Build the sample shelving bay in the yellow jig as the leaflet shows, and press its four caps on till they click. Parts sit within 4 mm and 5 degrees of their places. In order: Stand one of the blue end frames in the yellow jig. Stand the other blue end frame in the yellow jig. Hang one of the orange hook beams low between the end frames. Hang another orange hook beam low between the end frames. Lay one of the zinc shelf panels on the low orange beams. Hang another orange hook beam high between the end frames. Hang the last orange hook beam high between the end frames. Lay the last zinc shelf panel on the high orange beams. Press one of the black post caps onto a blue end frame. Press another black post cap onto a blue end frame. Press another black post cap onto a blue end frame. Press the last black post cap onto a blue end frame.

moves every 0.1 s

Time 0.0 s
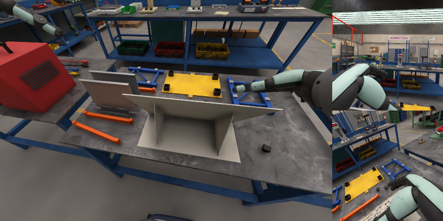C548 R545539302441557558581534548081t513490603i518589604m503590605e622521252 L458507315572554544528536411081t513510603i518411604m503411605e374533257 E508533

R500499499 L500499498
E492500
L500498499 E471500
E441499
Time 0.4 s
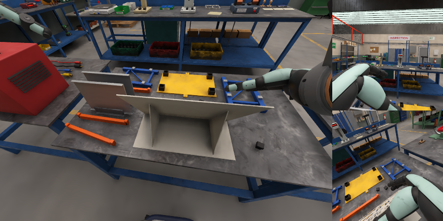C548 R540539305438557554577534553081t513490603i518589604m503590605e620521260 L453506312569554549534536413081t513510603i518411604m503411605e372533249 E504533

E408499
E381498
E361498
R501498499 E351498
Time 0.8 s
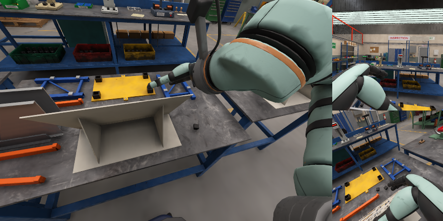C546 R499540314419557517542534584081t513490603i518589604m503590605e590521312 L419507277537554576572536440081t513510603i518411604m503411605e378533183 E474532

E352498
E364498
E386498
E416499
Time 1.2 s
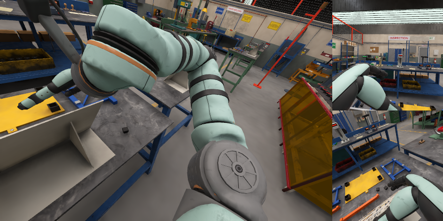C539 R453542298423557471489534593081t513490603i518589604m503590605e531523347 L406509224490554584593536489081t513510603i518411604m503411605e424535123 E441532

E451499
hold
hold
hold
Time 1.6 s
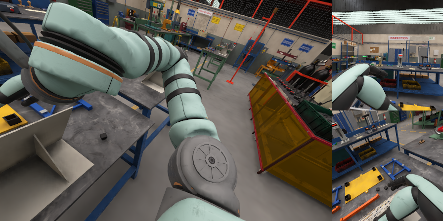C537 R445542291427557461478534591081t513490603i518589604m503590605e516524349 L408509212479554582593536500081t513510603i518411604m503411605e438536114 E434531

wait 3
R502498500 L502498500
R503492499e503493499 L504492499e507489496
R503482499500500501500e507482497 L505482498500500501500e515476493
R504475499e509476496 L505475498e518467492
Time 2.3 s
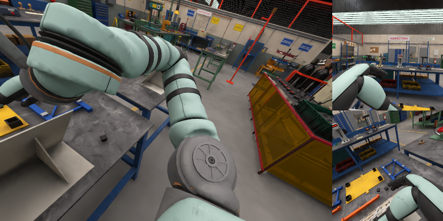C536 R444542292427556461478534591081t513490603i518589604m503590605e516523349 L407509212479553582593536500081t513510603i518411604m503411605e440534113 E434531

R503474499e508476496 L504474499e518464493
R501477500e506479496 L500477500e517465495
R499485501e504484498 L497485501e513471496
R497493502e503488499 L496493501e510478496
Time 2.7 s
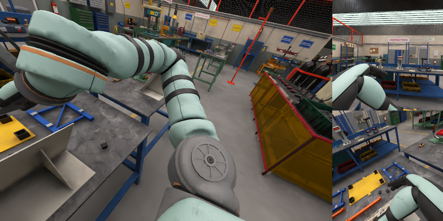C536 R438543294427556461477534591081t513490603i518589604m503590605e512524351 L401510215479553582593536501081t513510603i518411604m503411605e441530113 E434531

R498499501500500499500 L498499501500500499500
hold
hold
hold
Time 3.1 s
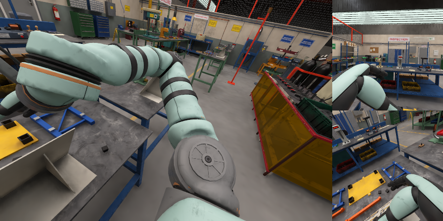C535 R436546295428557461477534591081t513490603i518589604m503590605e511525351 L399514216479554582594535501081t513510603i518411604m503411605e441530113 E434531

hold
B500498500
R502498500 B500494500
B499488500
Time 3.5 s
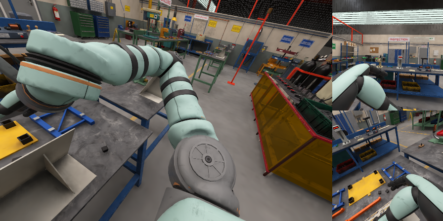C535 R436546295428557461477534591081t513490603i518589604m503590605e512525352 L399514216479554582594535501081t513510603i518411604m503411605e441530114 E434531

B499481500
B499475499
B499470499
B498464499
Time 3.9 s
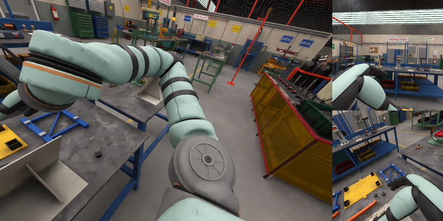C535 R436546296428557461477534591081t513490603i518589604m503590605e513525354 L399513216479554582593535501081t513510603i518411604m503411605e443529116 E434531

B498459499
B498454499
B498449499
B498444499
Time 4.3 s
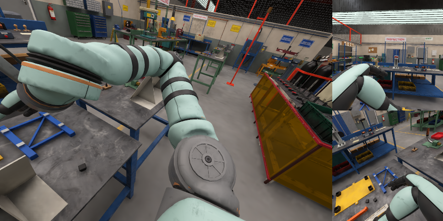C535 R436546295428557461477534591081t513490603i518589604m503590605e512525352 L399513216479554582594535501081t513510603i518411604m503411605e442530114 E434531

B498441499
B497438499
B497435499
B497432499
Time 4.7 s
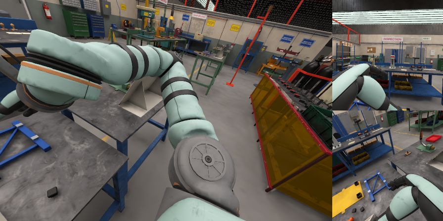C535 R436546295428557461477534591081t513490603i518589604m503590605e512525352 L399513216479554582594535501081t513510603i518411604m503411605e441530114 E434531

B497430499
B497429499
B497429498
B497428498
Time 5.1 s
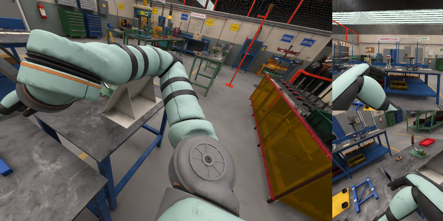C535 R436546295428557461477534591081t513490603i518589604m503590605e511525351 L399513216479554582593535501081t513510603i518411604m503411605e441530113 E434531

B497429499
B497430499
B497431498
B497432499
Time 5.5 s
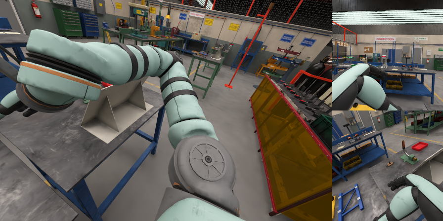C535 R436546295428557461477534591081t513490603i518589604m503590605e513525355 L399513216479554582593536501081t513510603i518411604m503411605e443530117 E434531

B497435499
B497438499
B497442499
B498446499
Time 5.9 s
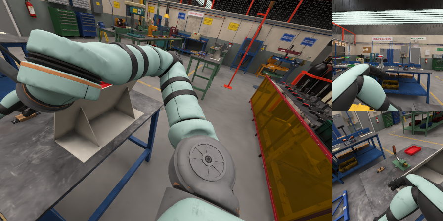C535 R436546295428557461477534591081t513490603i518589604m503590605e513525353 L399513216479554582593536501081t513510603i518411604m503411605e442530115 E434531

B498450499
B498454499
B498459499
B499465499
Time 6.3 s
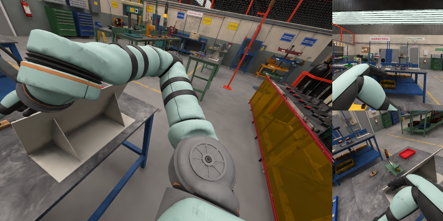C535 R436546295428557461477534591081t513490603i518589604m503590605e511525351 L399513216479554582593536501081t513510603i518411604m503411605e441530113 E434531

B499470499
B499476500
B499482500
B499488500
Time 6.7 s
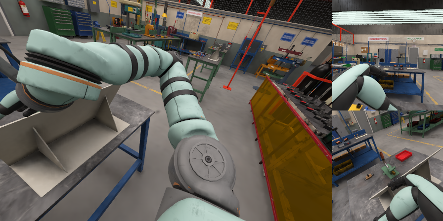C535 R436546295428557461477534591081t513490603i518589604m503590605e511525351 L399513216479554582593536501081t513510603i518411604m503411605e441530113 E434531

hold
B500497500
B500493500
B500487500
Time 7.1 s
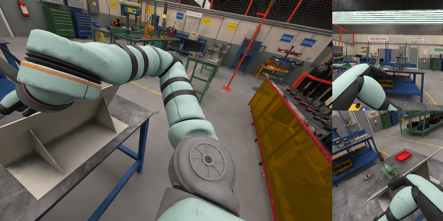C535 R436546295428557461477534591081t513490603i518589604m503590605e512525352 L399514216479553582594535501081t513510603i518411604m503411605e442530114 E434531

B499481499
B499475499
B499469499
B498463499
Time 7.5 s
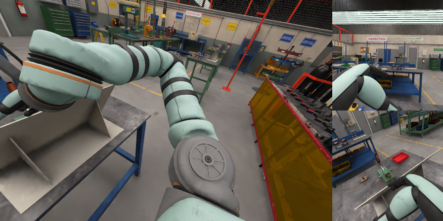C535 R436546296428557461477534591081t513490603i518589604m503590605e513525354 L399513216479554582593536501081t513510603i518411604m503411605e442529116 E434531

B498457500
B498453500
B498448499
B498444498
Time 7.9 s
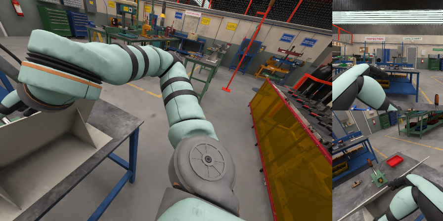C535 R436546295428557461477534591081t513490603i518589604m503590605e512525352 L399513216479554582594535501081t513510603i518411604m503411605e442530114 E434531

B497440499
B497437499
B497434498
B497432498
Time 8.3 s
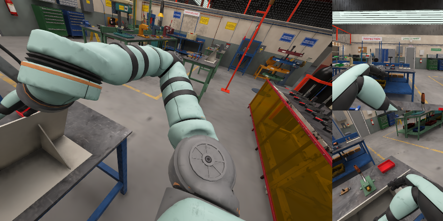C535 R436546295428557461477534591081t513490603i518589604m503590605e512525352 L399513216479554582593535501081t513510603i518411604m503411605e441530114 E434531

B497430499
B497429499
B497428498
B497428498
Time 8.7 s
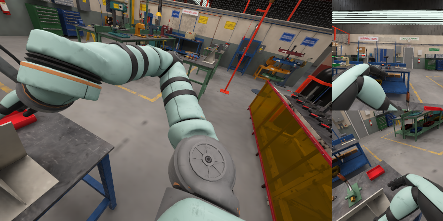C535 R436546295428557461477534591081t513490603i518589604m503590605e511525351 L399513216479554582593535501081t513510603i518411604m503411605e441530113 E434531

B497429499
B497430499
B497432499
B497434499
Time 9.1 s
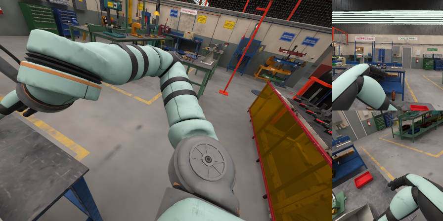C535 R436546295428557461477534591081t513490603i518589604m503590605e511525351 L399513216479554582593536501081t513510603i518411604m503411605e441530113 E434531

B497436498
B497439498
B498443499
B498448499
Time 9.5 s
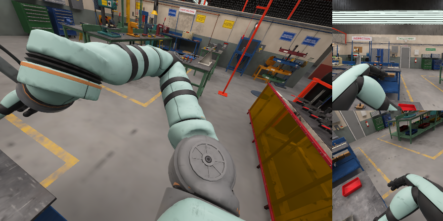C535 R436546295428557461477534591081t513490603i518589604m503590605e511525351 L399513216479554582593536501081t513510603i518411604m503411605e441530113 E434531

B498452499
B498457499
B498462499
B499468500
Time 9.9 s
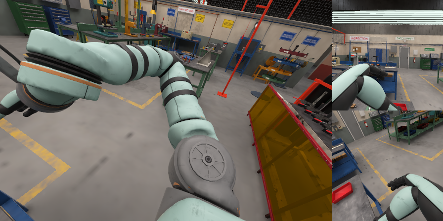C535 R436546295428557461477534591081t513490603i518589604m503590605e511525351 L399513216479554582593536501081t513510603i518411604m503411605e441530113 E434531

B499473500
B499479499
B499486500
B500492500
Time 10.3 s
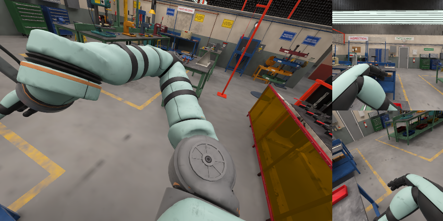C536 R436546295428557461477534591081t513490603i518589604m503590605e511525350 L399513216479554582593536501081t513510603i518411604m503411605e441530112 E434531

hold
hold
hold
hold
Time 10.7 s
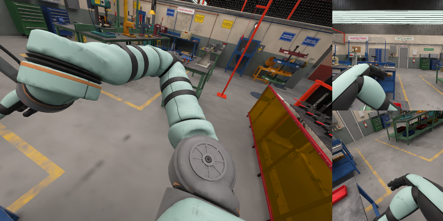C535 R436546295428557461477534591081t513490603i518589604m503590605e512525352 L399513216479554582594535501081t513510603i518411604m503411605e441530113 E434531

hold
hold
hold
hold
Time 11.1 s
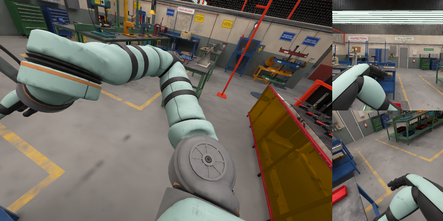C535 R436546295428557461477534591081t513490603i518589604m503590605e511525351 L399513216479554582593536501081t513510603i518411604m503411605e441530113 E434531

hold
B500498501
B500495504
B501491508
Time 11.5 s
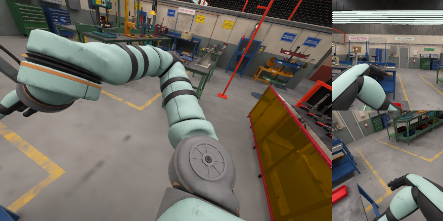C535 R436546295428557461477534591081t513490603i518589604m503590605e512525352 L399513216479554582594535501081t513510603i518411604m503411605e441530114 E434531

B502486511
B502482514
B502478517
B503473521
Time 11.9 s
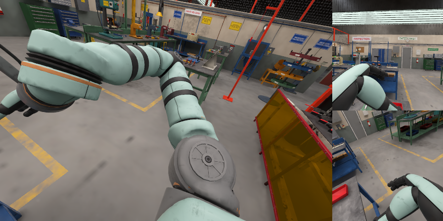C535 R436546295428557461477534591081t513490603i518589604m503590605e512525352 L399513216479554582594535501081t513510603i518411604m503411605e441530114 E434531

B503469524
B503466527
B504463530
B505459533
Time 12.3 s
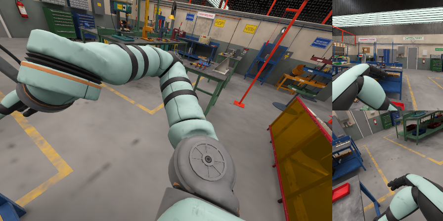C535 R436546295428557461477534591081t513490603i518589604m503590605e512525350 L399513216479554582593536501081t513510603i518411604m503411605e439530113 E434531

B506455536
B506451538
B506448541
B507446543
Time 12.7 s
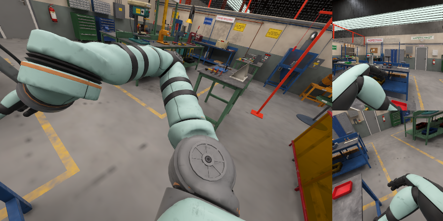C535 R436546295428557461477534591081t513490603i518589604m503590605e513525349 L399513216479554582593536501081t513510603i518411604m503411605e438530112 E434531

B508443545
B508440548
B508438550
B508436551
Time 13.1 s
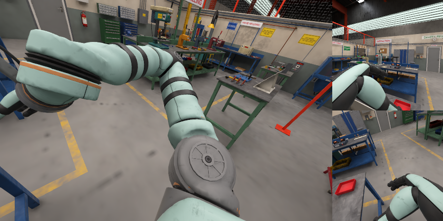C535 R436546295428557461477534591081t513490603i518589604m503590605e513525348 L399513216479554582593535501081t513510603i518411604m503411605e438530112 E434531

B509434552
B509432554
B510430555
B510429556
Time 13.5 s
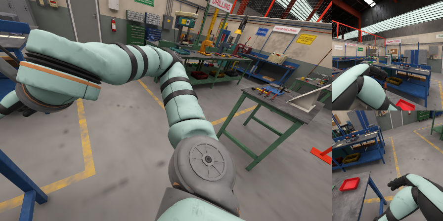C535 R435546295428557461477534591081t513490603i518589604m503590605e512525348 L399513216479554582593536501081t513510603i518411604m503411605e437530112 E434531

B510428557
B510428558
B510428558
B510427558
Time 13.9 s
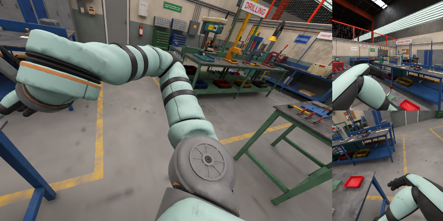C535 R435546295428557461477534591081t513490603i518589604m503590605e512525348 L399513216479554582593536501081t513510603i518411604m503411605e437530112 E434531

B511426558
B511427558
B510428558
B510428558
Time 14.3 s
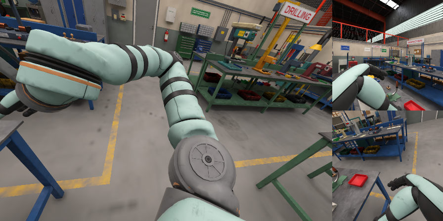C535 R435546295428557461477534591081t513490603i518589604m503590605e511525351 L399513216479554582593536501081t513510603i518411604m503411605e441530113 E434531

B510429557
B509431555
B509432554
B509433553
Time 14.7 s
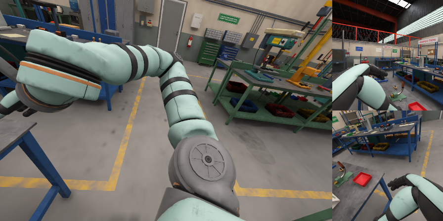C535 R435546295428557461477534591081t513490603i518589604m503590605e512525348 L399513216479554582593536501081t513510603i518411604m503411605e437530112 E434531

B509435551
B509438550
B508440548
B507442546
